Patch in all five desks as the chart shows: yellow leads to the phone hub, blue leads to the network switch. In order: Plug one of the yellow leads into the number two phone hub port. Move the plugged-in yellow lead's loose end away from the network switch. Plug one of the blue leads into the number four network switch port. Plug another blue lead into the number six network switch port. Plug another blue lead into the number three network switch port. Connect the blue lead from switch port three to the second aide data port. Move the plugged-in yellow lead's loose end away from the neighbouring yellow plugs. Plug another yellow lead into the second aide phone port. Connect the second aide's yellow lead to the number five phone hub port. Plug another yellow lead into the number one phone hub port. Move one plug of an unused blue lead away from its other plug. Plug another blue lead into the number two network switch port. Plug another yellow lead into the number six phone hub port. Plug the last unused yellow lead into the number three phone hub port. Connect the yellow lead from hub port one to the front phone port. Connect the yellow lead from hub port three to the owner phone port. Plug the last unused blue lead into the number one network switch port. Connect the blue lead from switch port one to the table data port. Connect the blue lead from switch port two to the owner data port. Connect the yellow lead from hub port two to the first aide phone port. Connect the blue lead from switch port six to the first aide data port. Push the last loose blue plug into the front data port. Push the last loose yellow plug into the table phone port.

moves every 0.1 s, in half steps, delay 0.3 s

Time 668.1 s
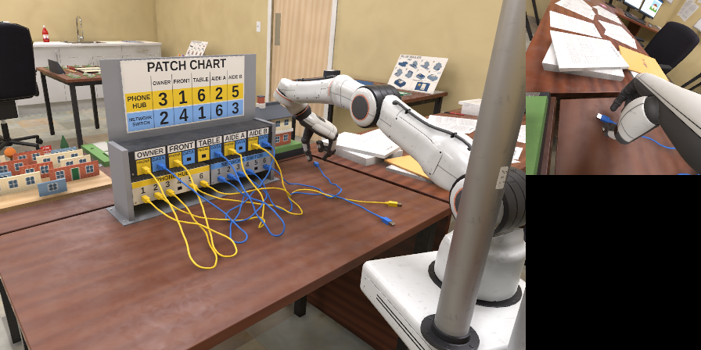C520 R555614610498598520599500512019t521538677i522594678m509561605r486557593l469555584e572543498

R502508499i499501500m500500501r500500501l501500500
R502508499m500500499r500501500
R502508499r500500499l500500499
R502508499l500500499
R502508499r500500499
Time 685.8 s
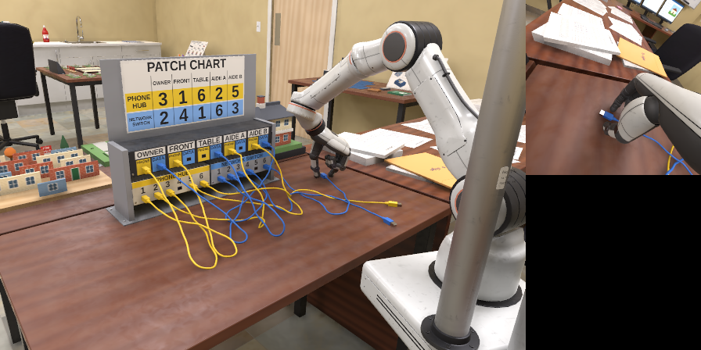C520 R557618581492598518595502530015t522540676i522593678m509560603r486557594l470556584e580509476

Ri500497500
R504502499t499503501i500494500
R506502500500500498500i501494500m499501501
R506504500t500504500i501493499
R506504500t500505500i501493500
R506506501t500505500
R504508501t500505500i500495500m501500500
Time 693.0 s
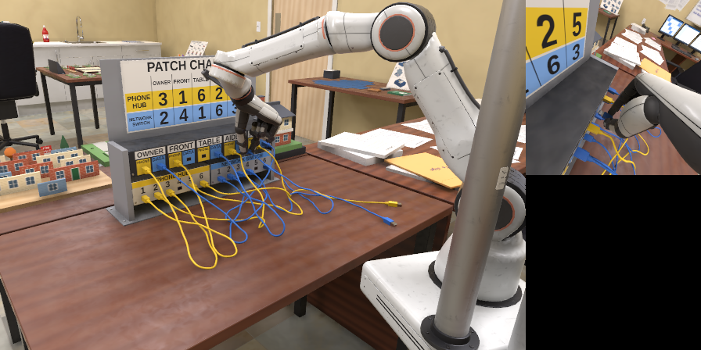C520 R493585542484597519574499568001t523549677i523580679m510564588r485562579l469559572e567501451

hold
R500498502
R500496500
hold
Rt500511497
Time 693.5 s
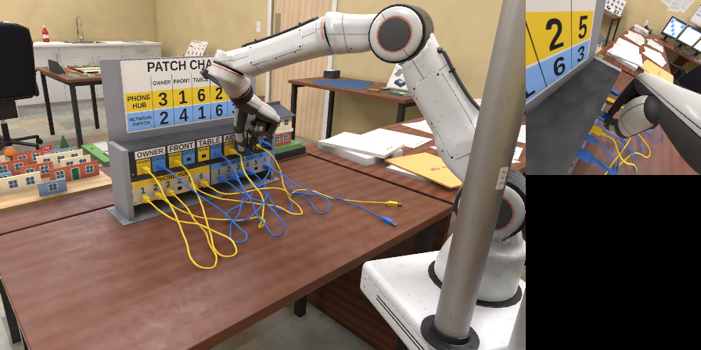C520 R492585543484597518573499568001t523549677i523580679m510564588r485562579l469559572e566502452

hold
Rt500513496i502486495
R500498502500504502500t501514496i503484495
R497498503500508502500t501515496
R495498505502508500500t501516495i503483494
R495498505502506500500t502519494i503479492
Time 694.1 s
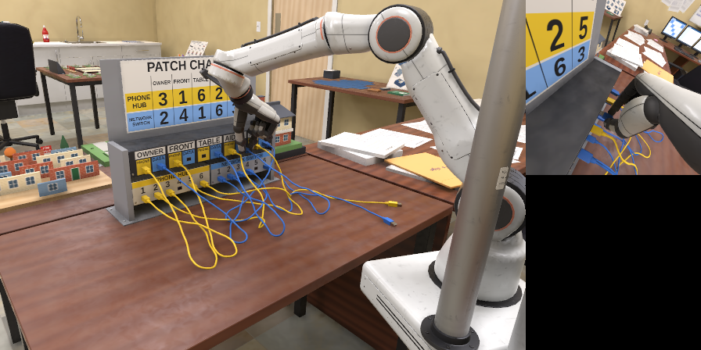C520 R491585543484597518574500567001t522549677i523580679m510564588r485562579l469559572e566502452

R500498502503502503500t503521493i504476491
R502498499505500505500t504524491i505473489
Rt504527490i505471488
R500498498t504530489i505468486
hold
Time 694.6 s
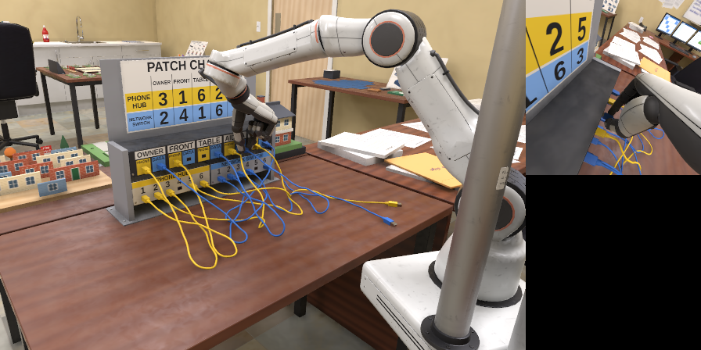C520 R491585544483596521577499564000t521550677i523580679m510564588r485562579l469559572e565503453

Rt503528489
hold
hold
hold
R502500499t504526491i504471488
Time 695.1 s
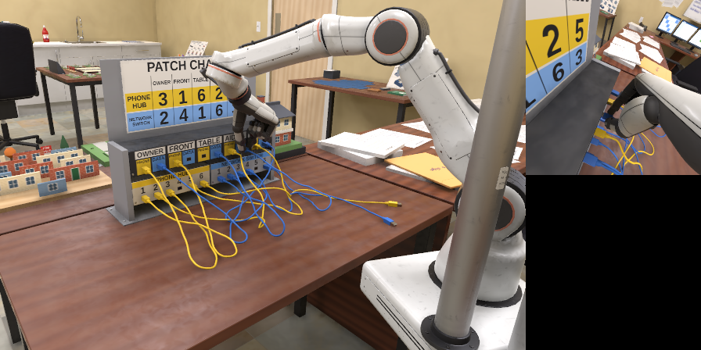C520 R491585544483596522577499563000t521551676i524580679m510564588r485562579l469559572e565503453

R504502499t502512496i501486495
Rt500499500i499500500
R504500499t500499500i499501500
R508504494501500502500t500499500i500502500
R514506487t500499500i500502500
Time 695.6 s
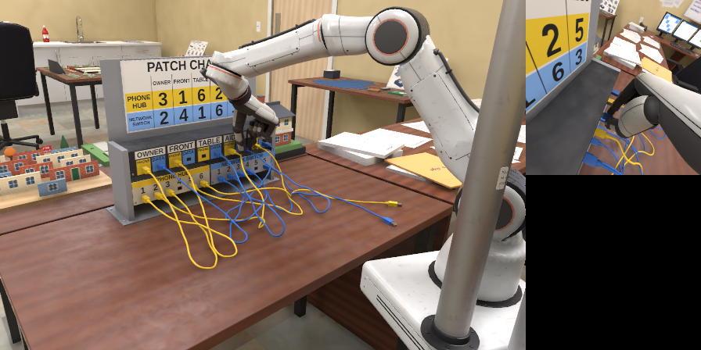C520 R491585544483596522577499564001t521550676i524580679m510564588r485562579l469559572e565503453

R516504485503500503500t500497500i500504500
R514504487503500505500t500493500i499509499m500498507r500497506l501498505
R509502490i499507499m500499506r500498505l500498504
Rt501498500i499503499m499498511r500497509l501497508
Rt501502500m499500506r500499506l500499505
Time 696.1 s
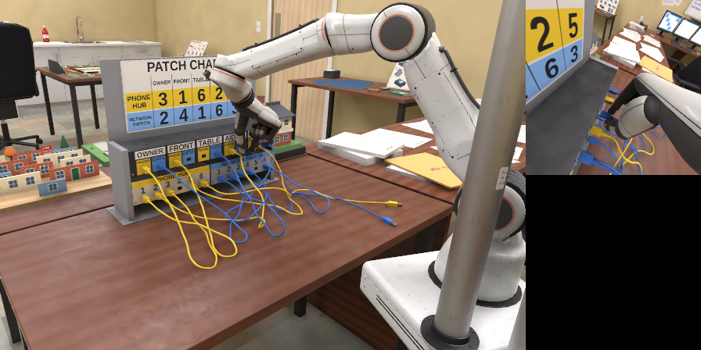C520 R493587542480595524577500564008t521546677i523586679m510564590r486561580l469559573e568500450

Ri499499500m499501506r500500505l501500505
Rt500503500i499497500m500500507r500499506l501499505
Rt500505500i500495500
Ri501494500
Rt500505500i501494500
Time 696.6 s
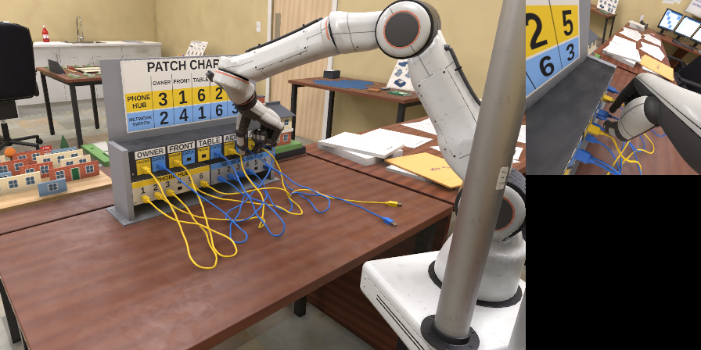C520 R493587542480595524577500564010t521544677i522589678m509563600r486559589l469557581e569500450

Rt500504500i501494500
Rt500504500i500494500
Rt500504500i500494500
Rt500505500
Rt500506498i501492497m500500499
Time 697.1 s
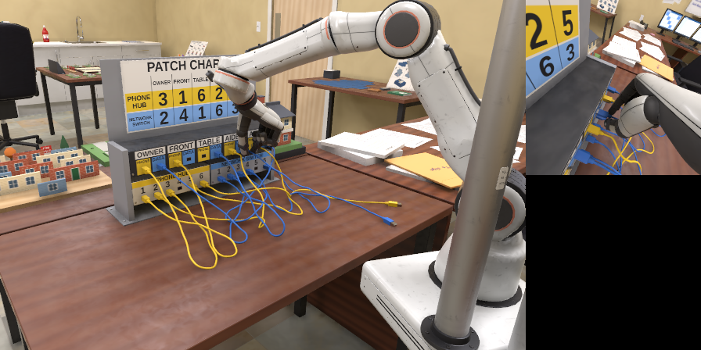C520 R494587542480595524577500564000t521551677i523580679m509562606r486557594l470555585e569500450

Rt502517493i503482492m500500496r500500496l501501497
Rt503530488i506469487m500499495l501501496
Rt502524492i504476491m500500495r500500496
Rt502520494i504479493m500500495r500500496l501501496
R502496500m500500495r500500496
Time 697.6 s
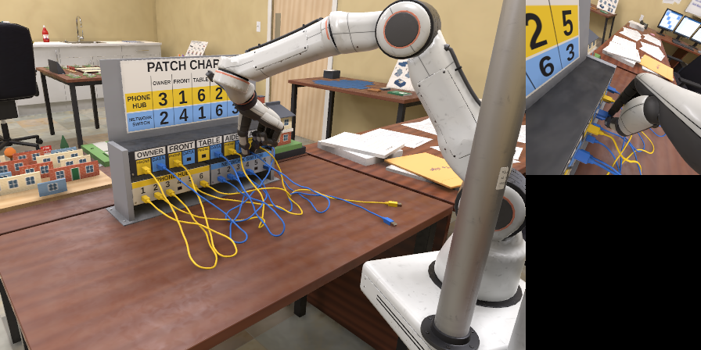C520 R494587542480595524577500564000t521554676i523577678m509562603r486557592l470556583e569500450

R501494502m500500496r500501496l501501497
Rt502522492i503476490m500500496r500501496l500501497
R497494505t503526490i504472488m500500496r500501496l500501497
R495494505t503530488i505468486m500500496r500501496l500501497
R492494506t505534486i507464483m500501496r500501496l500501497
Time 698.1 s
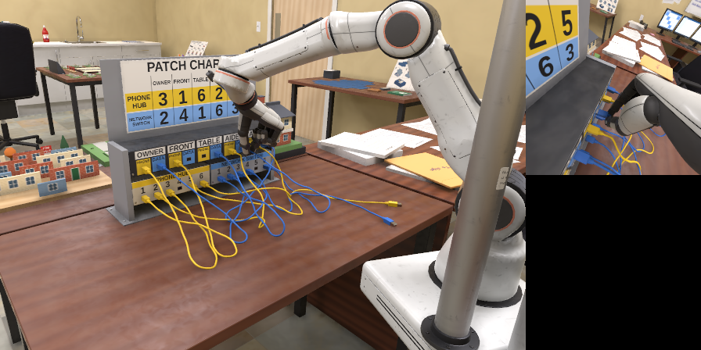C520 R494587542480595524577500563000t521555676i524577679m509562595r486558585l470557577e569500450

R490496508t506537483i508461480
R489496510t507540481i509457477m500502498r499502498l500501498
R489494512
R489494512t506540481i509457478m500501499r499502499
R486492513
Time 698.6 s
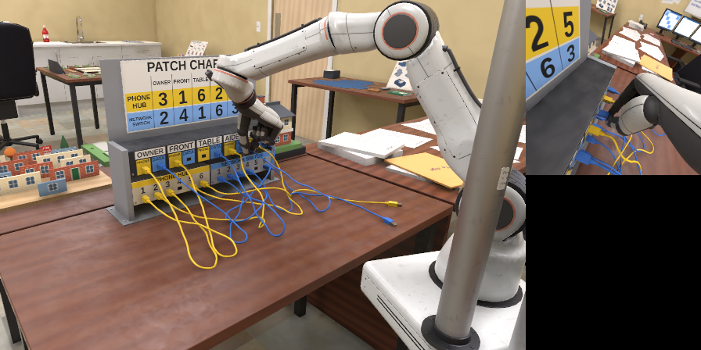C520 R493587542481595523578500563000t520556676i523577679m509563590r486559580l469559573e567501451

R486492515
R486494515
hold
hold
R498494508
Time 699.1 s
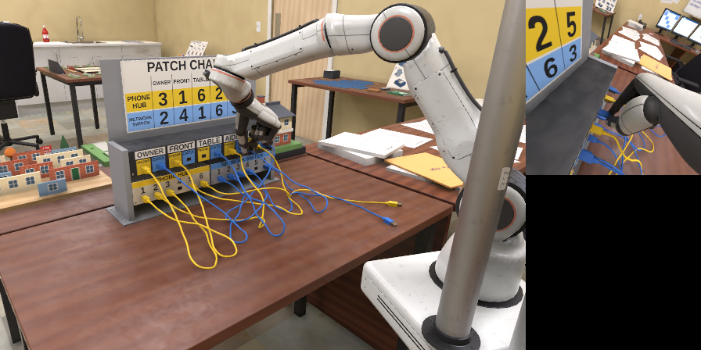C520 R492587542481596523578501562000t519557676i523578679m509564589r486561580l469559572e566502452

R508494502t505528488i506468485m500499502r500499502l501499502
R508494502t503502497i501497496m500498509r501496505l502496504
R504490501t501482501i498521501m500500510r500498508l501497510
R498476501t500479501i498522500m500499512r500499507l501498506
R496460499502498500500t500479501i498522500r500499504l500499504
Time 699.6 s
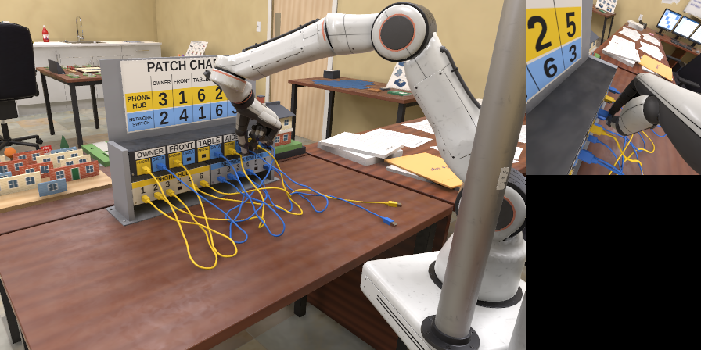C520 R492587542480595524578500563000t521556676i523577679m509563590r486560581l469559573e568501451

R513456483500490500500t500491500i499507499m500499505r500500503l500500503
R531456465500480500500t500498500i500500499r500500503
R550462457500468500500t500502500i500497500r500500503l501500503
R562474460499458498500r500500503l501500502
R565484469499454498500r500500503
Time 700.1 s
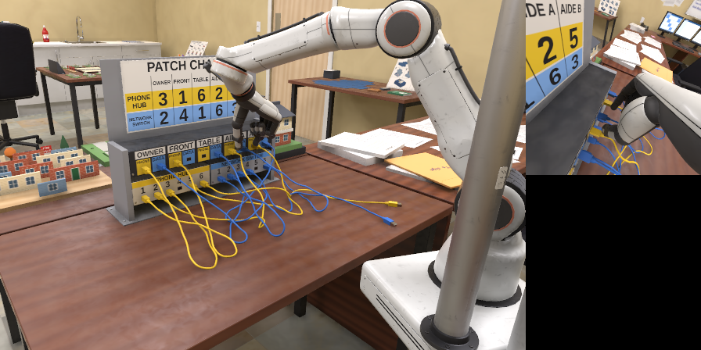C520 R495578539478595522572500569025t521534676i521599678m509562605r486558590l469555583e574496446

R562488476498454500500t500501500r500500502
R559492480498454500500
R558492483499454498500
R555494487499456498500
R552498488499456498500
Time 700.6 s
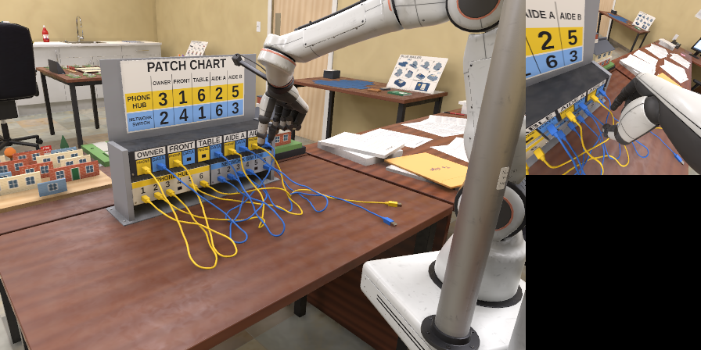C520 R509574531473595512540500591023t521536676i522597678m509562605r486557594l470555585e601486432

R548500489500458498500
R546502491500460498500
R541502492500464498500
R537504493500466500500
R532504494500468500500
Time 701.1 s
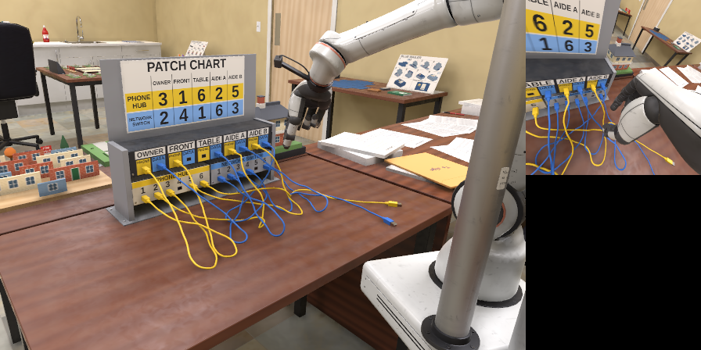C520 R523575526473596499498500600022t521536676i522597678m509562605r486557594l470555585e614485421

R532506494500468498500
R531508491500468498500
R531508491500468498500
R533508492500468498500
R533510492500466498500
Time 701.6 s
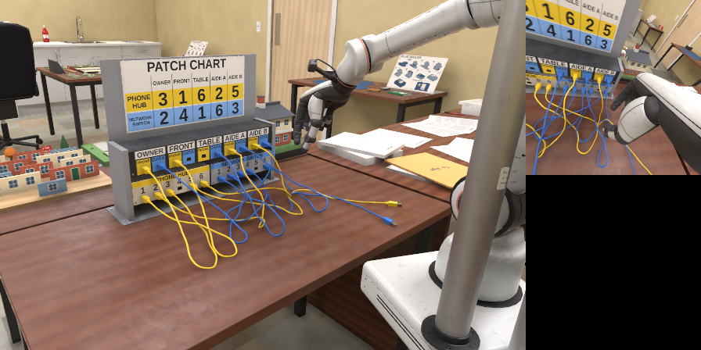C520 R532576524476597491466500594022t521536676i522597678m509562605r486557594l470555585e616485417

R535512490499462498500
R538514489499458498500
R540514489500454500500
R540514487500452500500
R542516488500452498500
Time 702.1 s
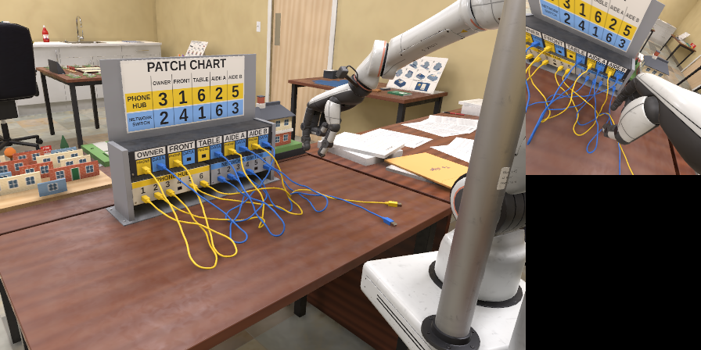C520 R541579521481597484437500578022t521536676i522597678m509562605r486557594l470555585e613485418

R543518486500452498500
R543518486499452498500
R545520484499452498500
R545522484499452498500
R546524482499452498500
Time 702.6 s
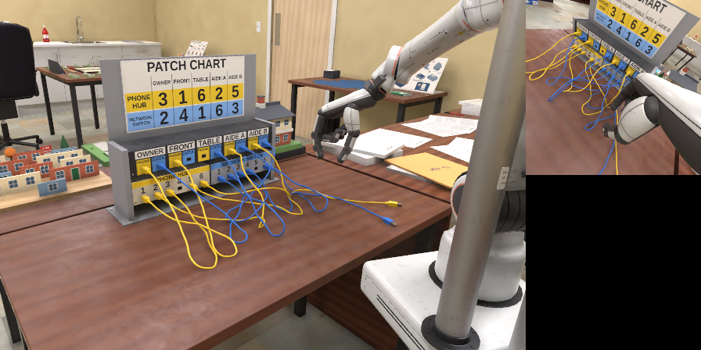C520 R552583517489597480410499543022t521536676i522597678m509562605r486557594l470555585e610485428

R546526481501452496500
R547530477501452496500
R547532475499452498500
R552538474499452498500
R557546471499454498500
